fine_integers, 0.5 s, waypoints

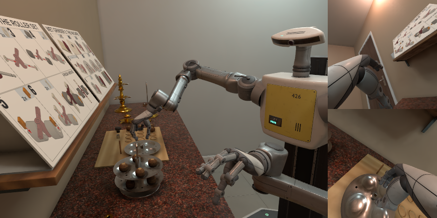R 591 -498 82, 3 6 -100, 90 -44 0, 39, tips 14 23 134, 25 78 136, 7 78 136, -11 43 71. L 722 212 237, 89 2 -46, -44 -23 -87, 104, tips 9 10 133, 25 -111 135, 7 -113 136, -11 -44 71. Base. Camera 1027 575 558, -46 -85 -27, -87 49 -5
59091,-49827,8210,-26282,-16465,-882,3905,1407,2312,13395,2532,7832,13583,693,7842,13557,-1067,4335,7116,72210,21238,23727,-17599,13731,-10504,10370,874,1032,13265,2543,-11088,13538,652,-11317,13559,-1070,-4365,7105,0,0,0

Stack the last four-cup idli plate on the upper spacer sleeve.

59030,-49825,7387,-26283,-16458,-848,3911,1454,2299,13397,2530,7837,13581,691,7847,13553,-1066,4335,7126,72202,21274,23731,-17600,13723,-10501,10370,858,1030,13312,2615,-11277,13464,612,-11267,13579,-1069,-4362,7084,1,-7,0
